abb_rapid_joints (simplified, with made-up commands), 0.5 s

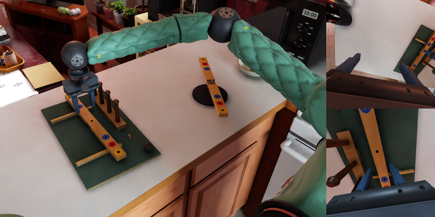R joints 107 8 -105 76 -71 82 -108, 841 163 987, 0 0 -100, 11 99 0, 48. L joints 132 52 -117 76 112 -103 20, 826 524 1243, 0 0 -100, 0 -100 0, 110. Torso joints 556. Camera 44 547 1655, 56 -55 -62, -69 -73 2
T_ROB_R: MoveAbsJ [107.3,7.6,-104.7,76.5,-70.8,82.0,-108.2], v10, fine, tool0;
T_ROB_R: g_MoveTo 47.9;
T_ROB_L: MoveAbsJ [132.2,52.3,-117.2,75.7,111.7,-103.1,19.9], v10, fine, tool0;
T_ROB_L: g_MoveTo 110.0;
Set_torso [555.9];

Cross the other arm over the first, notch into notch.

T_ROB_R: MoveAbsJ [105.3,7.6,-105.5,77.0,-72.5,80.3,-108.2], v80, fine, tool0;
